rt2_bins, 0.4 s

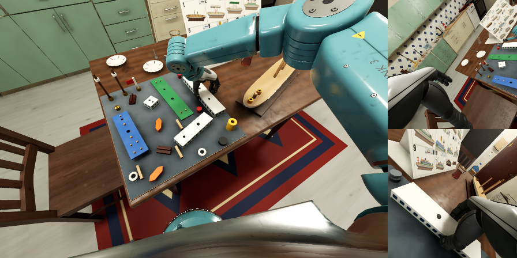R 611 -137 33, 0 -1 -100, 34 -94 1, 46, tips 15 15 124, 21 76 125, 4 76 125. L 417 380 400, 0 0 -100, -100 0 0, 96, tips 15 12 123, 21 -106 124, 4 -106 125. Base. Head -11 58. Camera 205 -13 434, 52 -10 -85, -19 -98 0

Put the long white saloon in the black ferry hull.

0 128 128 131 128 128 128 177 129 142 122 128 117 124 128 121 127 128 128 128 128 128 128 0 128 128 128 128 128 128 128 128 128 128 128 128 128 128
